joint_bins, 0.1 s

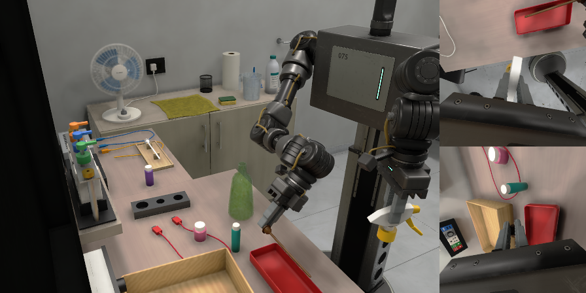R joints 50 -13 -63 74 -3 -99 -21, 613 95 125, 63 -17 -76, -76 6 -65, 11. L joints 126 40 -128 98 -74 25 105, 534 366 280, 0 0 -100, -59 -80 0, 17. Torso joints 802. Base. Camera 1196 639 752, -56 -70 -45, -78 62 0

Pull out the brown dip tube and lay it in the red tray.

128 126 128 124 130 129 130 19 128 128 128 128 128 128 128 28 128 128 128 128
